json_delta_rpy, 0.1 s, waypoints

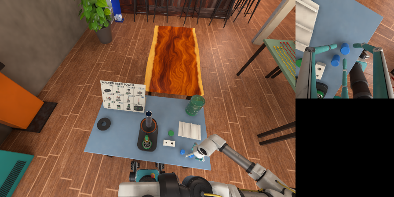R 234 -361 55, -1 0 -100, -97 26 1, 64, tips 0 -37 200, 33 19 200, -34 19 200. Base. Camera 107 -12 1113, 53 0 -85, -2 -100 -1

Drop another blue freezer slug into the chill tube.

{"arm": {"position": {"x": -0.8, "y": 0.2, "z": -23.6}, "rotation": {"roll": 0.0, "pitch": -0.1, "yaw": 0.0}, "grip": 0.20, "thumb": {"thumb_x": 0.0, "thumb_y": 16.8, "thumb_z": 0.0}, "index": {"index_x": -14.4, "index_y": -8.0, "index_z": 0.0}, "middle": {"middle_x": 14.2, "middle_y": -7.9, "middle_z": 0.0}}, "base": {"forward": 0.2, "left": 0.4, "turn_left": 0.0}}
